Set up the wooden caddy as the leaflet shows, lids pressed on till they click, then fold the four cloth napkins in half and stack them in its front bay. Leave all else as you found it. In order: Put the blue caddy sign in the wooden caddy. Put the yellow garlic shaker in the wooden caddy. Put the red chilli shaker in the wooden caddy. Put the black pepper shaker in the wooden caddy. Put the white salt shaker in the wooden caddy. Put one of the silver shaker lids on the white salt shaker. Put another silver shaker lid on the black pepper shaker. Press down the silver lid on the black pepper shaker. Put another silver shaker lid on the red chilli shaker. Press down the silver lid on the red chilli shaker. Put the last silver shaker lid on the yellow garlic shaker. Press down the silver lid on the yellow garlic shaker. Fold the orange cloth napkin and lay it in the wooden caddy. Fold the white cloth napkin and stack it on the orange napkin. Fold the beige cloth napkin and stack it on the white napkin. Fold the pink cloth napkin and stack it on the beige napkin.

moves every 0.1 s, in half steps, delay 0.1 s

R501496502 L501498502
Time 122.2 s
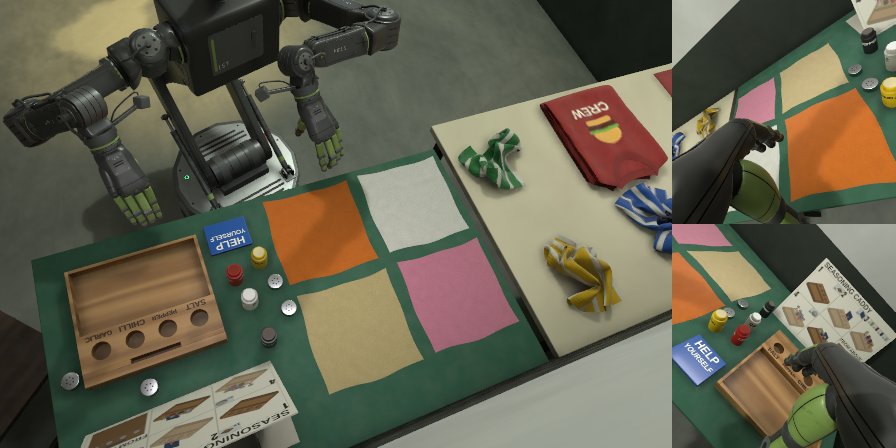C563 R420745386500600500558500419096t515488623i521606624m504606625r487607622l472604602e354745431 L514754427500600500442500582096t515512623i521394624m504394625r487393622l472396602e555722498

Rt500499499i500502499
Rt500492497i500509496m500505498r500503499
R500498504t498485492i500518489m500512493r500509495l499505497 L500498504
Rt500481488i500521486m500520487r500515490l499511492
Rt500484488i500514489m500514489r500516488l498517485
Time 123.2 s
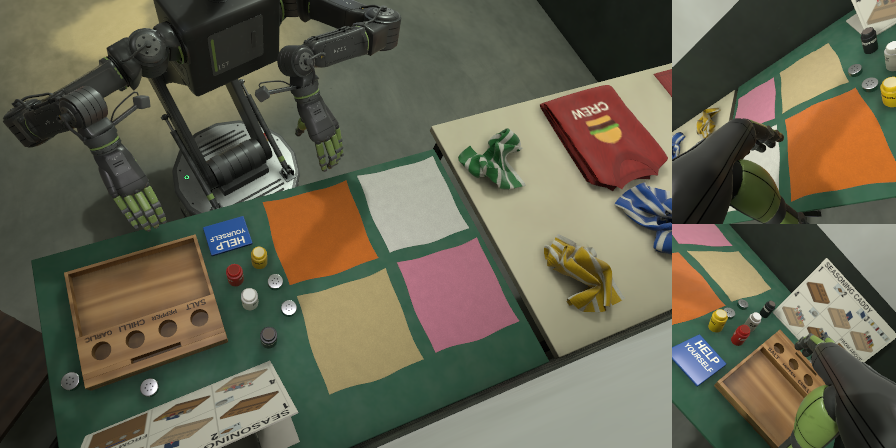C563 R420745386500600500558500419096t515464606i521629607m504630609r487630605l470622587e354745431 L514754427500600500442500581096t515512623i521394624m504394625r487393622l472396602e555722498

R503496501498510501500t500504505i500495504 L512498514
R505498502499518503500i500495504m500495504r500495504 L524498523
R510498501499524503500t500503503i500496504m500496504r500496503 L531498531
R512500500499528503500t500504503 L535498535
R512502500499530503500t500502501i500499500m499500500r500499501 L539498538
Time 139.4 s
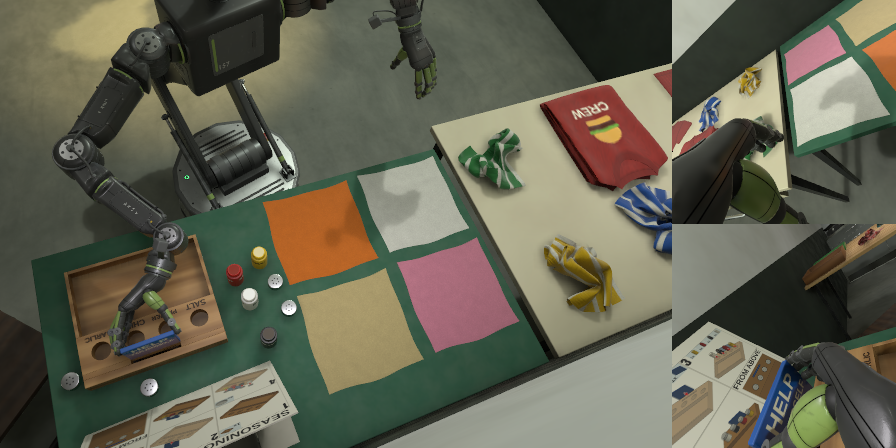C563 R427770314535524409407500464096t515486622i521608623m504607625r488601622l472601604e378756415 L578754487500600501442499581096t515512623i521394624m504394625r487393622l472396602e574738575

Rt501515503i500491503m500494501r500501500
R501498502
hold
Rt500512503r500499500
Rt499510502i500491503
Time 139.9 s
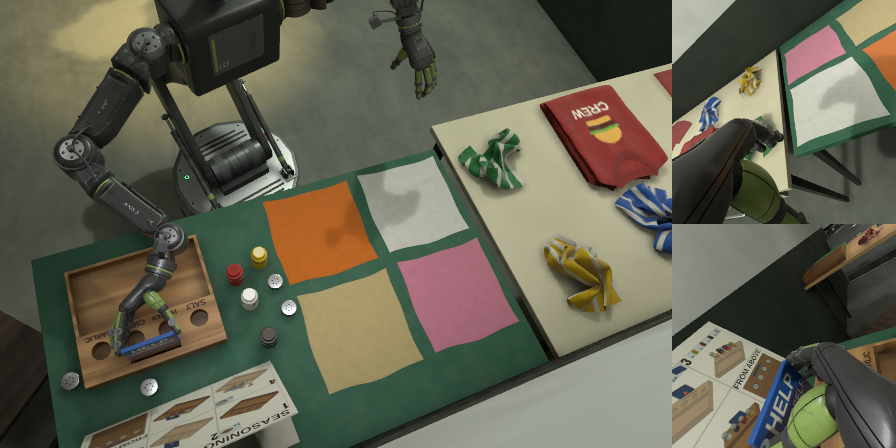C563 R428770314535524409407500464096t516487623i521609623m504608625r487602622l472601604e379756415 L578754487500600501442499581096t515512623i521394624m504394625r487393622l472396602e575738575

hold
Ri500492502m500495500r500501500
R499500503t499510502
R499504503497502499500
R498508501t499511502i500491503m500493501r500499501e502520504
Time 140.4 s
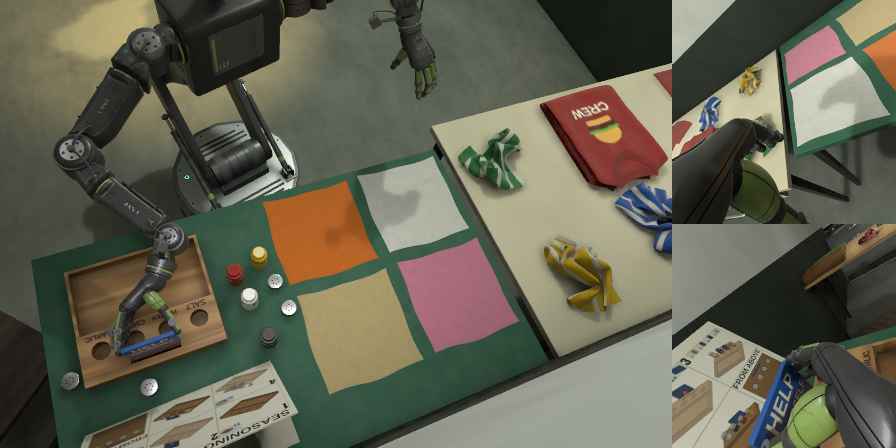C563 R428771314534523409406500465096t515487623i521609622m504608625r487602622l472601604e379756415 L578754487500600501442499581096t515512623i521394624m504394625r487393622l472396602e575738575

R497512499497500499500t499513502i500490503r500498501e504526503
R497514499496500500500i500489503e503528505
R498512501m500492501r500499500e503526505
R496510502t499511502e502518504
R496508502497502499500e503510501
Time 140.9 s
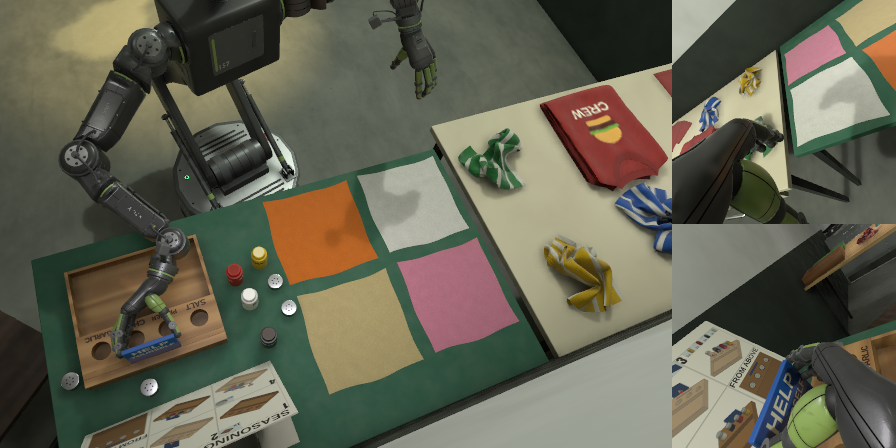C563 R427775313534521408406500465096t515488623i521609622m504609625r487602622l472601604e380763416 L578754487500600501442499581096t515512623i521394624m504394625r487393622l472396602e574738575

Rt499512502i500488504r500498500e503508501
Rt499514502m500491501
Ri500487503
Rt499513502r501500500
Rt499512502i500488503r501501500
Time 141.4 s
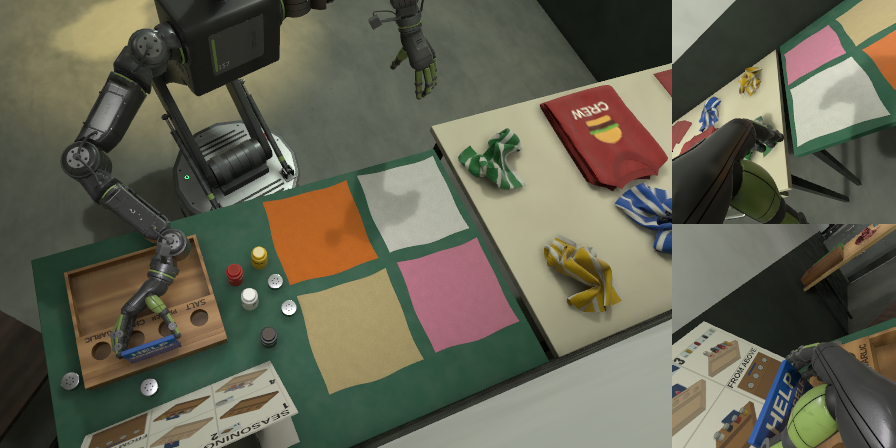C563 R427775313533520408406499466096t515489623i521609622m504609625r487601622l472601604e380764416 L578754487500600501442499581096t515512623i521394624m504394625r487393622l472396602e575738575

Rt499513502i499487504
R498500501t499516502i499486504m500490501r500500501
Rr500499501
R499502503r500498500
R499504503t498514502r500499500
